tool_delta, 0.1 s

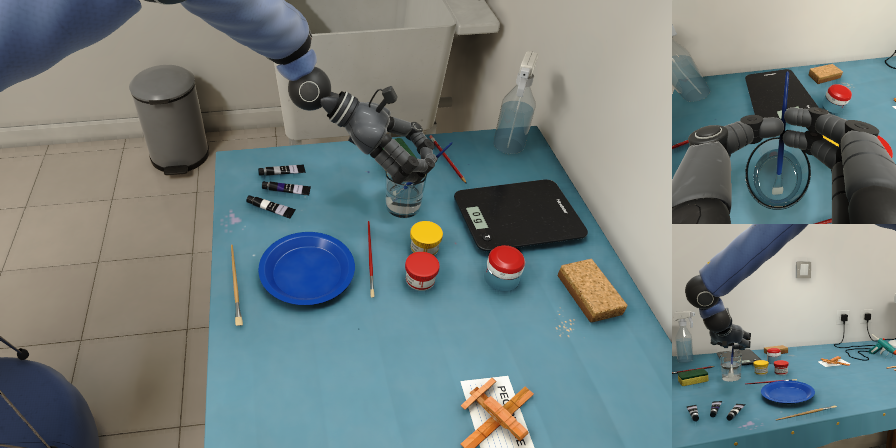R 170 695 856, 84 50 -19, -22 -1 -98, 0, tips 0 -12 159, 15 10 159, -15 10 160. Camera 817, -1 71 71, 100 1 0

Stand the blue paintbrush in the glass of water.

R500500500500500500503t500497500i500502500m500502500
